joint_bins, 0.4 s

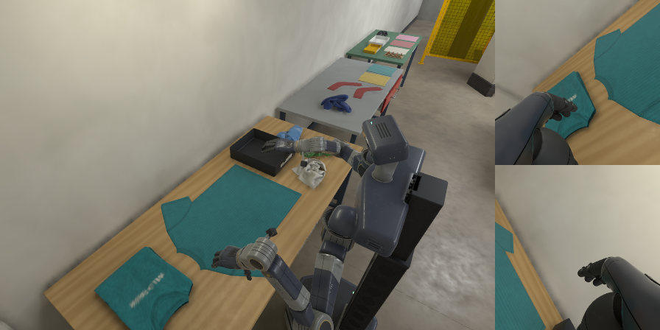R joints 39 74 -62 120 31 -83 31, 529 -112 1131, 55 -11 -83, 78 43 46, 96, tips 15 -12 123, 21 106 124, 4 106 125, -13 107 122, -28 104 102. L joints 97 73 -39 102 84 -105 -6, 330 485 1119, 0 0 -100, -100 0 0, 96, tips 15 12 123, 21 -106 124, 4 -106 125, -13 -107 122, -28 -104 102. Torso joints 570. Base. Camera 11 863 1987, 44 -63 -64, -82 -57 0

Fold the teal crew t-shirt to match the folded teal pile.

180 130 88 140 156 136 165 255 128 128 128 128 128 128 128 128 128 128 128 128 128 128 128 128 129 128 128 128 128 128 255 128 128 128 128 128 128 128 128 128 128 128 128 128 128 128 127 128 128 128
